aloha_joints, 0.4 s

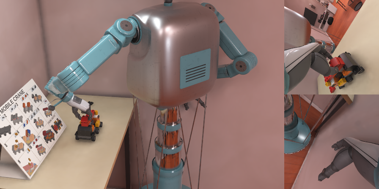R joints -50 14 -4 122 -2 -52 -10, 93 -275 -12, -28 -30 -91, 87 33 -38, 96, tips 15 -12 123, 21 106 124, 4 106 125. L joints -48 64 18 108 -76 77 33, 166 387 114, 24 -26 -94, 70 71 -2, 17, tips 14 -25 124, 15 -70 125, 7 -45 63. Torso joints 436. Base. Camera -1194 1030 982, 72 -52 -45, -59 -81 -1
[-0.833, 1.120, 0.312, 1.878, -1.329, 1.352, 0.569, 0.18, 0.014, -0.025, 0.124, 0.015, -0.070, 0.125, 0.007, -0.045, 0.063, -0.880, 0.247, -0.075, 2.137, -0.042, -0.908, -0.178, 1.00, 0.015, -0.012, 0.123, 0.021, 0.106, 0.124, 0.004, 0.106, 0.125, 0.436, 0.000, 0.000, 0.000]

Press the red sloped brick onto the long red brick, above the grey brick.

[-0.880, 1.117, 0.384, 1.913, -1.321, 1.375, 0.591, 0.25, 0.015, -0.020, 0.124, 0.015, -0.074, 0.125, 0.007, -0.044, 0.069, -0.880, 0.247, -0.075, 2.137, -0.041, -0.908, -0.179, 1.00, 0.015, -0.012, 0.123, 0.021, 0.106, 0.124, 0.004, 0.106, 0.125, 0.436, 0.000, 0.000, 0.000]
